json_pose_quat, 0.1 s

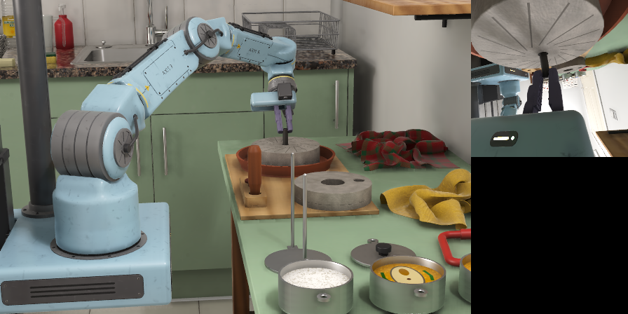R 463 460 879, 2 -62 -79, 100 -1 3, 10. Camera 194 -1308 1285, 8 96 -26, 100 -9 -2
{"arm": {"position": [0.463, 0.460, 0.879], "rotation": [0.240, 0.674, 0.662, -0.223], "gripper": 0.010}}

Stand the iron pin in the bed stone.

{"arm": {"position": [0.463, 0.460, 0.878], "rotation": [0.239, 0.674, 0.662, -0.223], "gripper": 0.026}}
